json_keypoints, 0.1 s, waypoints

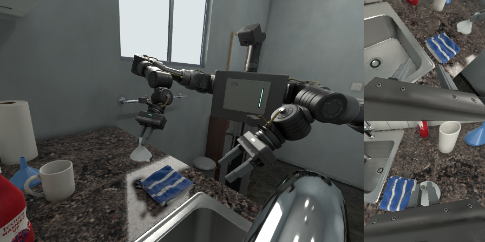R 620 -291 123, 71 4 -71, 5 -100 0, 16. L 648 39 135, 34 -62 -71, -88 -48 0, 66. Camera 1088 99 396, -86 -41 -29, -45 89 7
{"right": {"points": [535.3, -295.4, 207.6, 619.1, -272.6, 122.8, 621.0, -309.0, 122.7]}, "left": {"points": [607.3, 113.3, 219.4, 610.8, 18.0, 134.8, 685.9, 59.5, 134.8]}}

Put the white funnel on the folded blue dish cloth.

{"right": {"points": [548.2, -245.3, 208.4, 629.7, -217.1, 123.6, 634.4, -246.7, 123.5]}, "left": {"points": [607.3, 113.6, 219.1, 610.8, 18.4, 134.6, 685.9, 59.8, 134.5]}}
